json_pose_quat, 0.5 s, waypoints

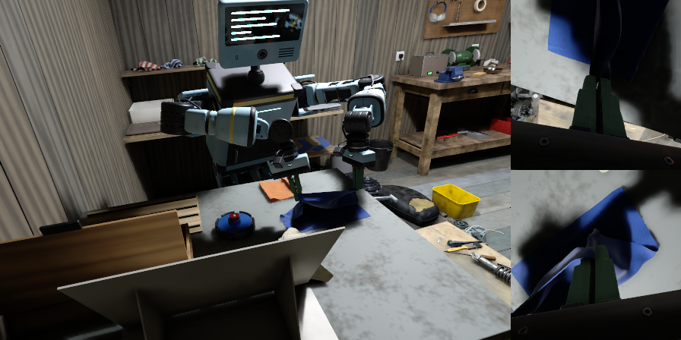R 596 -85 95, 29 11 -95, -48 -84 -24, 2. L 601 138 76, 13 -2 -99, -99 11 -13, 3. Base. Camera 1285 -497 558, -84 34 -42, 40 91 -7
{"right": {"position": [0.596, -0.085, 0.095], "rotation": [0.093, -0.952, 0.264, -0.127], "gripper": 0.002}, "left": {"position": [0.601, 0.138, 0.076], "rotation": [0.042, -0.667, 0.743, -0.050], "gripper": 0.003}, "base": [0.000, 0.000, 0.000]}

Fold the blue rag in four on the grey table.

{"right": {"position": [0.561, -0.100, 0.128], "rotation": [0.069, -0.977, 0.120, -0.160], "gripper": 0.005}, "left": {"position": [0.582, 0.122, 0.095], "rotation": [0.024, -0.668, 0.743, -0.025], "gripper": 0.005}, "base": [0.000, 0.000, -0.001]}
